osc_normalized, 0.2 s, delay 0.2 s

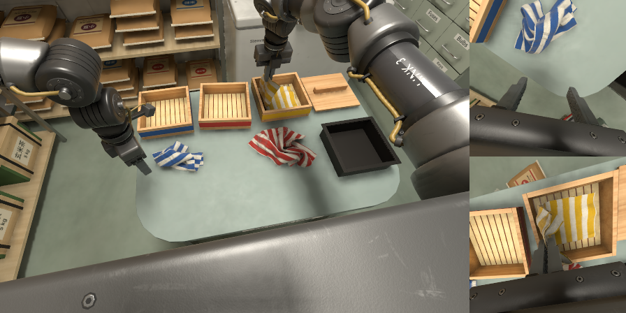R 709 -243 139, 7 0 -100, 0 -100 0, 3. L 440 191 151, 0 0 -100, -91 -42 0, 70. Camera 115 -12 673, 48 -9 -87, -18 -98 0

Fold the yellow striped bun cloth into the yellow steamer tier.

[-0.001, -0.044, -0.021, -0.003, -0.014, 0.001, 1.00, 0.000, 0.000, 0.000, 0.000, 0.000, 0.000, -0.26]
